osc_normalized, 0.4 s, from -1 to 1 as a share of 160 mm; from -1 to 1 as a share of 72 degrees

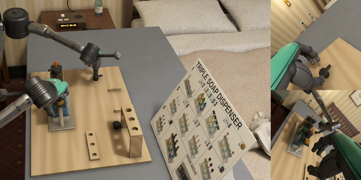R 472 -233 204, 13 25 -96, 16 95 27, 33, tips 14 23 125, 23 71 126, 6 71 125, -10 41 66, -21 39 59. L 657 188 58, 5 25 -97, -16 -95 -25, 36, tips 15 -21 125, 24 -72 125, 6 -72 126, -10 -40 66, -21 -39 59. Base. Camera 483 -1174 902, 20 80 -56, 98 -22 4

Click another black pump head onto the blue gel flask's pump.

[0.000, 0.000, 0.000, 0.000, 0.000, 0.000, 0.31, 0.000, 0.000, 0.000, 0.000, 0.000, 0.000, 0.000, 0.000, 0.000, 0.000, 0.000, 0.000, 0.000, 0.000, 0.000, 0.006, -0.001, -0.028, -0.001, 0.003, 0.004, 0.28, -0.001, -0.008, 0.000, 0.000, 0.013, 0.000, 0.000, 0.007, 0.000, 0.000, 0.000, 0.000, 0.000, 0.000, 0.000, 0.000, 0.000, 0.000]
